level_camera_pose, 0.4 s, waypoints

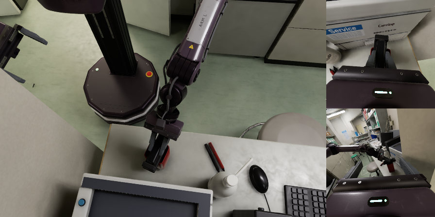R -381 496 370, 89 12 -44, -46 24 -86, 110. L -55 741 182, -29 74 -61, -91 -1 42, 27. Camera 902, -4 91 40, 100 4 0
R405624343589512456454524414110 L486685295471574439409499542027

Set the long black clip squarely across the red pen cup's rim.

R405624343589512456454523414110 L486685295471574439409499542057
